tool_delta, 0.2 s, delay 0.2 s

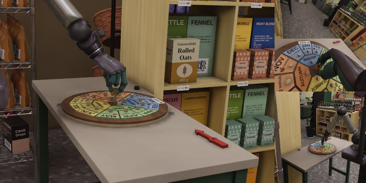R -58 360 1355, 8 98 16, 93 -1 -37, 12, tips 14 30 125, 24 57 126, 6 57 125, -10 43 56, -22 42 51. Base. Camera 437, 1 26 97, 100 -5 0

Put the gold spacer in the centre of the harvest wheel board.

R495500532500500500488t503512496i498490496m499496498r500499500l501499500
